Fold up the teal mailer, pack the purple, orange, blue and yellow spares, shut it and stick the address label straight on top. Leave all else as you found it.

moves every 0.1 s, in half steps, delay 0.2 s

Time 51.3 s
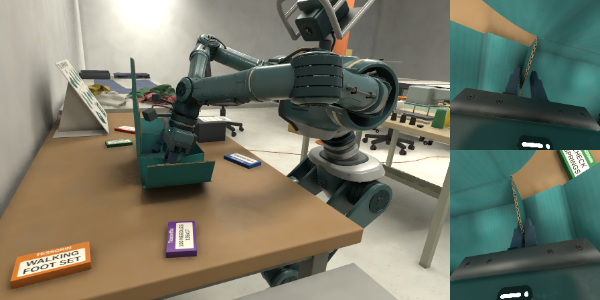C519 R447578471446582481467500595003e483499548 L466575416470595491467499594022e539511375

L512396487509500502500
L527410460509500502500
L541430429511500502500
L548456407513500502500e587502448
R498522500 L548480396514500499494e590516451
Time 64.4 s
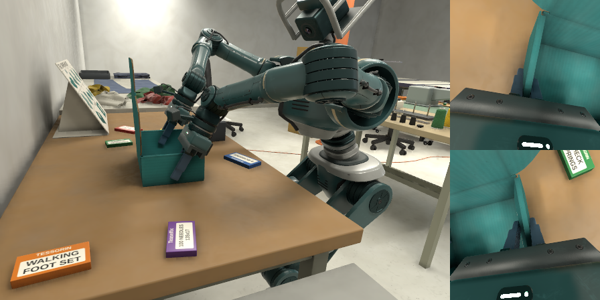C519 R452572471453586481467502594020e485493549 L471579418454587485468499595009e543510372

hold
R498514509506502499512
R496514509
R495518505504500501500
R498520502
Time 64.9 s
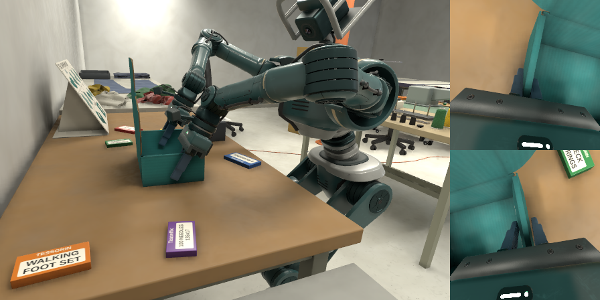C519 R452573472453587483467501595032e485494549 L471579418454587485468499595009e543510372

hold
R499510504502500500474
R497502505
R497500507502502500500
R493498507
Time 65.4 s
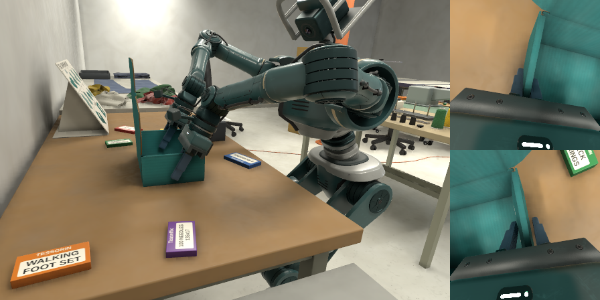C519 R452575471453586482466501594024e484495548 L471579418453587485468499595009e543510372

R497498505
hold
hold
R500500498500500500497
R500502498
R500510500
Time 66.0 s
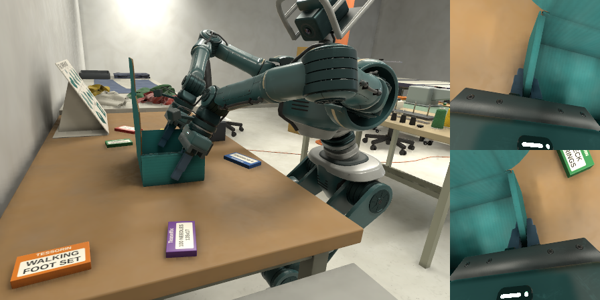C519 R451575473453586483467500594009e484494549 L471579418454587484467499595009e543510372

R500518502502500500500
R498528502506500501500
R499538504511500502508
R499542506513502503500
R497534507513502503508
R499532506513502503500
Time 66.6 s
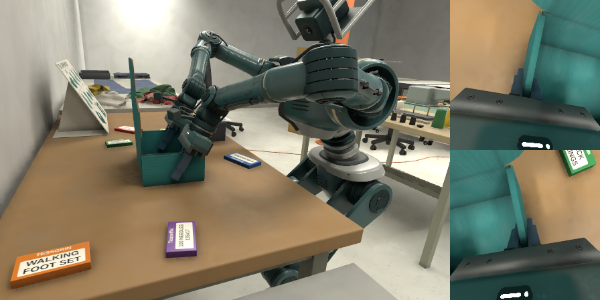C519 R451578473451586486467496594011e484496546 L471579418454587485467499595009e543510372

R499530506511502504508
hold
R497530507509504504513
R497528507511504504500
R495528507511504506500
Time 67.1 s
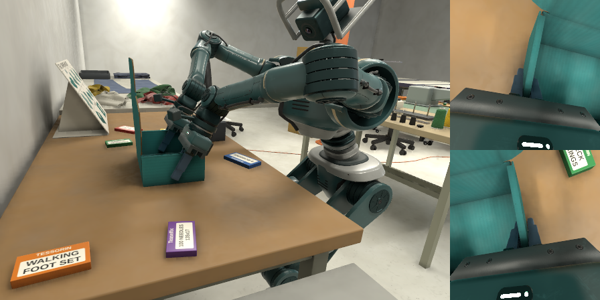C519 R451578473451587489466493594017e484496545 L471579418454587484467499595009e543510372

hold
R496528503
L497506496
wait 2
R499510494486502501506 L498502498498500502523
R500494490475502497500 L496498499
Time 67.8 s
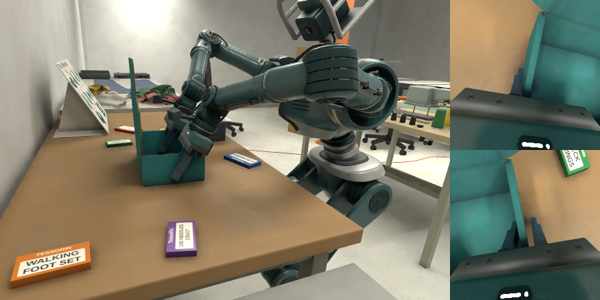C519 R451579474451587494466488593026e484495543 L471579418454587485467499595009e543510372

R498490492480504500500 L498496498
R499488496 L500492500
R515468503 L515470505
R527448511 L529450511
R522460508 L522460508
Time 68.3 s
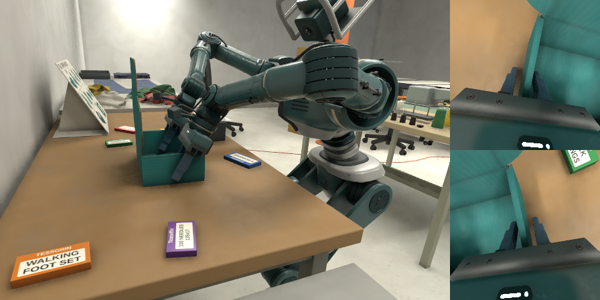C519 R452575473453587484468500595032e484495549 L472576418453587484467500595032e544508372

hold
L500502500
hold
hold
hold
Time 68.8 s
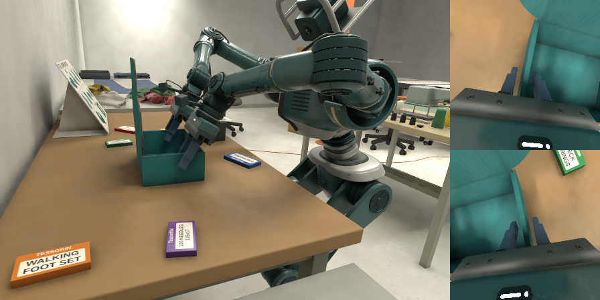C519 R455570474453587484468500595032e486492551 L475571419453587484467500595032e546506371

R502500502 L500500500
R504498501 L502498502
hold
hold
hold
R502466500498516492500e509478496 L499468496500498500500
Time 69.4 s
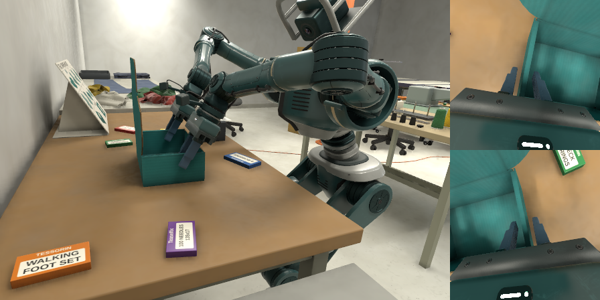C519 R456569474453587484468500595032e486492552 L475570419453587484467500595032e546506371

R512432498497532484500 L498436488498496502500
R541426490496540480500 L494428462
R568444484496546478540 L487442435500496500500
R587466478495548476540 L482466412500496500500
R596488479493548477540e514476460 L482488404498496502540e542508475
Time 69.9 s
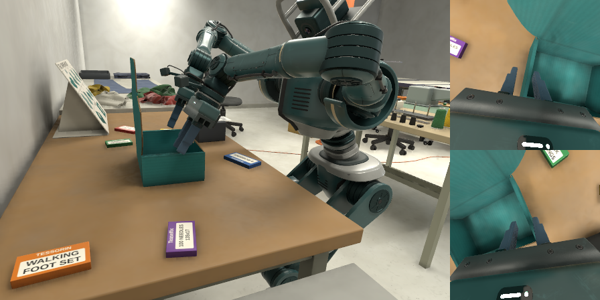C519 R462557473460591492492505600032e489486550 L474558414452586482466500594032e550502370

R602500477493548477540e514478458 L480500400498496502540
R603500477495548476535e512482459 L480500400498496502540
R601502475495548476500e510486461 L480502400498496502540
R601500475493546477500e511488465 L480500400498496502534
R602502477493546477500e512490469 L476500403
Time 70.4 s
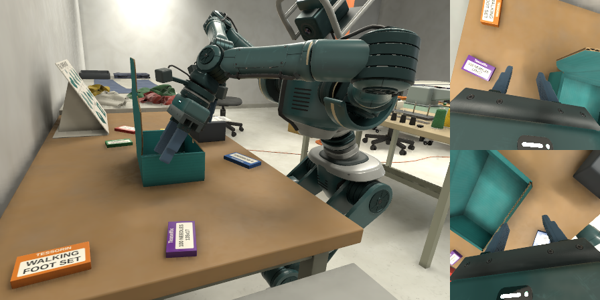C519 R491554466481598501542507590078e493478537 L468555384451585480462500592060e562505362

R600508478495546476500e512492469 L468500404498498502500
R586530481496538480500 L459500406498496502500
R564552485498524488500 L448500417498496502500
R537562492499512494500 L439504422498496502500
R514558497 L434512428498496502500
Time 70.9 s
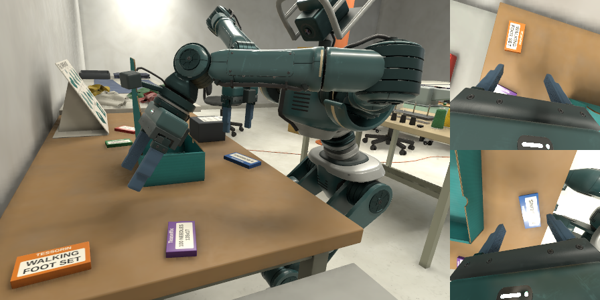C519 R514559461498600501571501570086e496477530 L460555361451584478459500591085e562508362

R502534500498500498500 L441534442
L458556462498498502500
L477564478
R500500500 L491556494
L498532500
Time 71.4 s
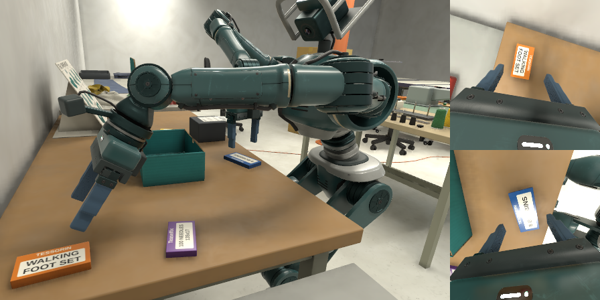C519 R517568460500600500573500568086e494480524 L446566344450583476457500590085e547515368

L498512502
hold
L500500502
hold
hold
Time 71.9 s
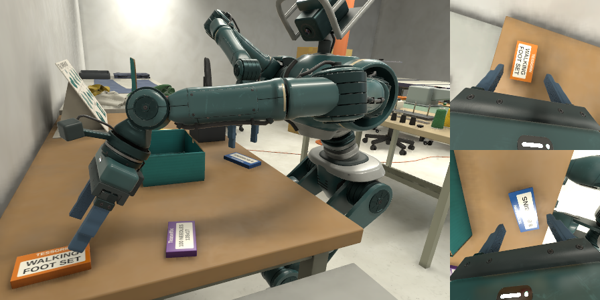C519 R517568460500600500573500568086e494480524 L445570344450583476457500590085e546517368

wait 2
R500532500500502500500 L483526489
R498562500 L467550480
R498568500 L463558481
R500552502e497516474 L473542487
R502528502 L487524495
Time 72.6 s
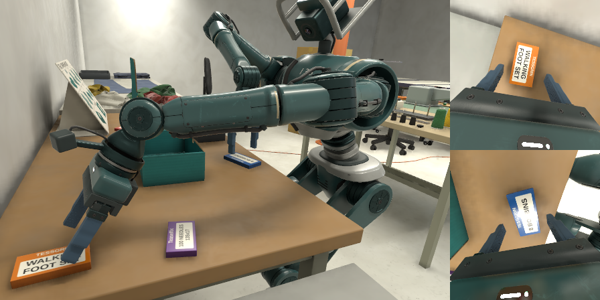C519 R517577460500600500574500567086e493484520 L441577342450583476457500590085e539523373

hold
R500500500
R500500500500500500460 L500500498500498500460
R500500500500500500460 L500500498500498500460
R500500500500500500460 L500500500500500500460
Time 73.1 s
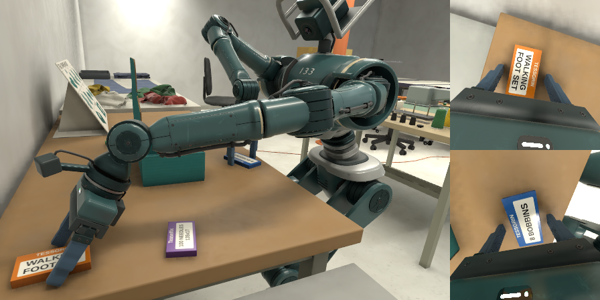C519 R517582461500600500574500567086e493485518 L438582341450583476457500590085e537526375

R500500500500500500460 L500500502500500500460
R500500500500500500460 L500500500500500500460
R500500500500500500460 L500500500500500500460
R500500500500500500490 L500500500500500500490
R500500500500500500490 L500500500500500500490
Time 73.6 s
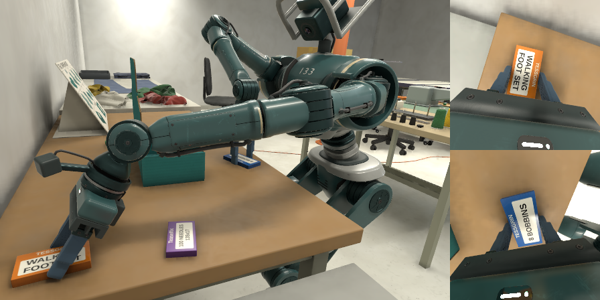C519 R517582461500600500574500567055e493485518 L438582340450583476456500590054e537526376

R500500500500500500490 L500500500500500500490
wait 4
R500466500500486500500
R498430500500472500500
R498410500500464500500
R494406499500460500500
R471414496500458500500
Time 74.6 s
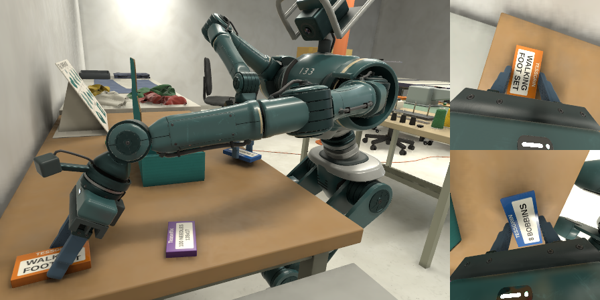C519 R517572461500600500564500577055e493482524 L438582340450583476456500590054e537526376

R445430493500456500500
R421460494502456500500e486518521
R406484490502458500500e482526514
R400498490500458500500
R398502490498458502500
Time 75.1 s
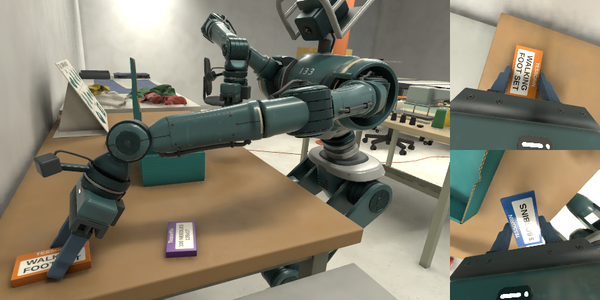C519 R506555459500600500532500595055e491483531 L438582340450583476456500590054e537526376

R400502490498456502500
R400502490500456502500
R402504489500458502500e490528482
R404510489500460502500e493526475
R416534490500468502500
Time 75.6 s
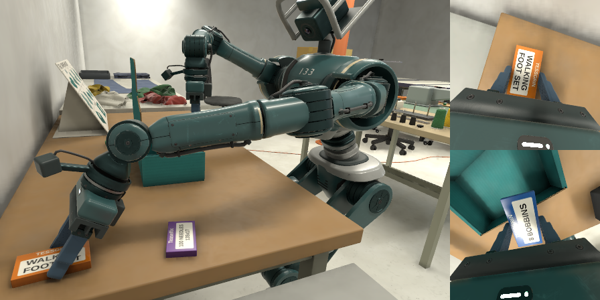C519 R479554457501600500492500600055e485493531 L438582340450583476456500590054e537526375

R437562492498478500500
R464580495498488502500
R487584498
R500574498
R502558500500500500500
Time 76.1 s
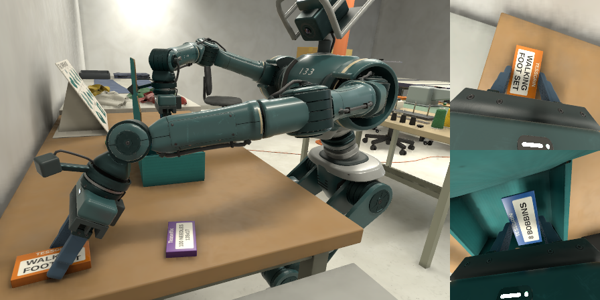C519 R459568454500600500468500595055e482506526 L438582340450583476456500590054e537526375

R502542500
R502528500
R500514498
hold
hold
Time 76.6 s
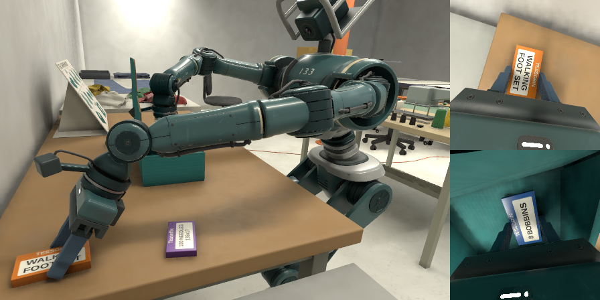C519 R459580454500600500467500595055e481511525 L438581340450583476456500590054e537526376

R500512500500500500517 L498466500500502500500
R500506500500502500500 L500430500
R500470500500516500500 L502406502500502500500
R500432500500534500500 L509402506500502500500
R498410502500546500500e513444505 L528416525500502500500
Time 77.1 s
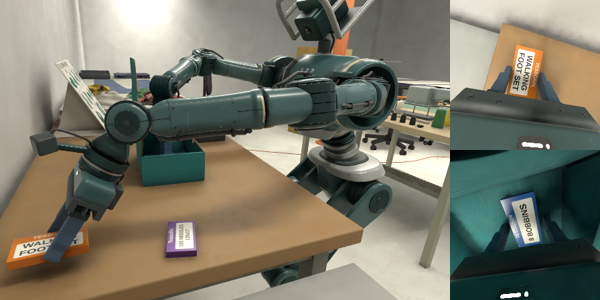C519 R459580454500600501469500595072e481511525 L438572341450583476457500590054e537522375

R498404509500550500500e514444509 L548438545500502500500
R494416532500550500500e511452533 L563468559500502500500e575460456
R488436562500552500508 L571490567
R483464585500554500500 L574502573502502500500
R482486593500552500500 L574504573502504500500
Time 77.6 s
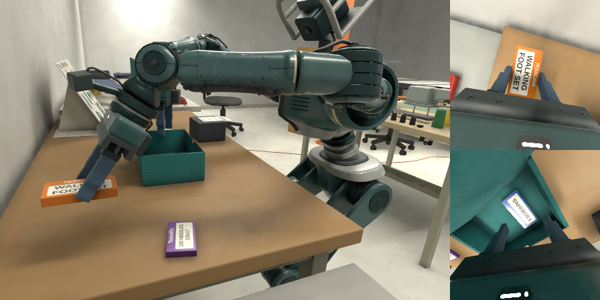C519 R458556462500600500518500598075e484497532 L452555353449583477459500591054e554509365

R481498598502552500500 L574504571
R481500598502552500500 L574502571500502498500
R481500600500552500500e516490580 L574502573500502498500
R481500598500550500500 L572502573502502500500
R481500598500550498500 L568502576502502500500
